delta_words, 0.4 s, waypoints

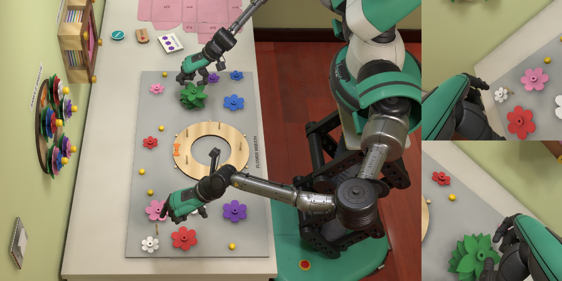R -29 1399 1410, -1 100 0, -100 -1 -5, 15, tips 17 26 106, 17 68 107, 6 44 74, -10 40 66, -21 39 59. L -44 1345 846, 0 100 -1, 100 0 2, 72, tips 15 12 123, 15 -105 124, 6 -44 75, -10 -40 66, -21 -39 60. Base. Camera 1491, 2 77 64, 100 -2 0

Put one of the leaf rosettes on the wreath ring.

R right 1 down 5 away 1 open 1i500500500m500500500r499500500l501500500 L right 0 close 1t500500500i500500500m500500500r500500500l500500501 B500500500
